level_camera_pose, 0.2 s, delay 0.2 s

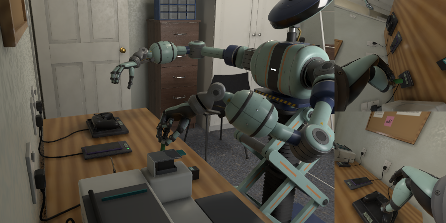R -216 342 1478, -16 87 -47, -62 -46 -64, 69, tips 15 5 125, 21 89 125, 4 89 125, -12 89 122. L -6 389 894, -47 76 -45, 68 0 -73, 6, tips 16 -34 124, 23 -53 125, 7 -56 125, -10 -43 56. Camera 552, 0 31 95, 100 0 0
R446586620484587453438454436069t500500500i500500500m500500500r500500500 L498597473453576455568500427006t500500500i500500500m500500500r500500500

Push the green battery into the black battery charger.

Ri500501500r500499500 L477605469451577459564500423000t499489497i499504499m499507496
